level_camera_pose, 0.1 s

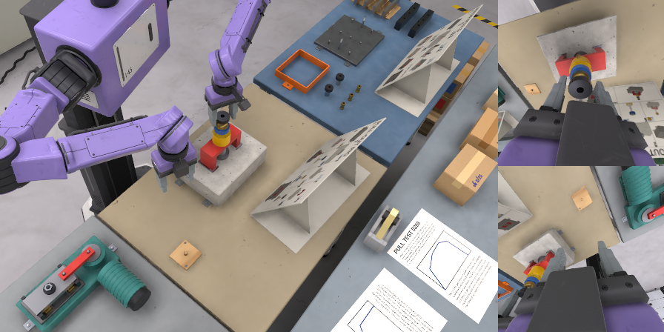R -105 954 602, -1 100 0, -85 0 -52, 62. L 5 996 853, 0 100 0, 88 0 47, 53. Base. Camera 1237, 7 82 56, 100 -8 0
R474738401499600500415500448062 L501749463500600500588500547053 B500500500

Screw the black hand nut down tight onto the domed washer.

L501749463500600500550500586053
